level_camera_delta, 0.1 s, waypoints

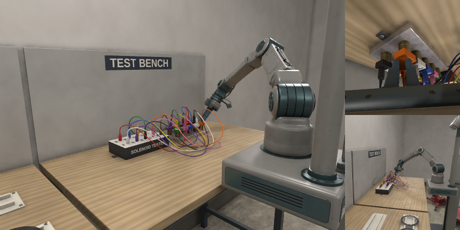R 178 292 1333, -55 83 -8, 16 1 -99, 11. Base. Camera 377, 0 20 98, 100 1 0

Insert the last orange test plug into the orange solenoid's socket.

R499502499500500500510 B500500500
